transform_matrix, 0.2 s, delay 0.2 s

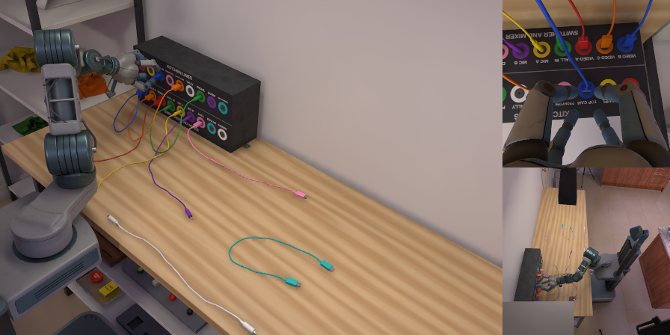R 693 307 196, 89 0 -45, 34 66 67, 46, tips 0 -32 157, 32 0 157, 0 32 158, -33 0 158. Base. Camera -324 -940 1026, 63 48 -62, 64 -77 5
matrix: -0.293 0.337 0.895 0.693 0.754 0.657 -0.001 0.307 -0.588 0.674 -0.447 0.196; gripper: 0.046; thumb: 0.000 -0.032 0.157; index: 0.032 0.000 0.157; middle: 0.000 0.032 0.158; ring: -0.033 0.000 0.158
base: 0.000 0.000 0.000

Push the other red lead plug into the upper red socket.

matrix: -0.510 0.392 0.766 0.626 0.691 0.716 0.094 0.315 -0.512 0.577 -0.636 0.197; gripper: 0.039; thumb: 0.000 -0.029 0.156; index: 0.026 0.000 0.155; middle: 0.000 0.026 0.155; ring: -0.025 0.000 0.156
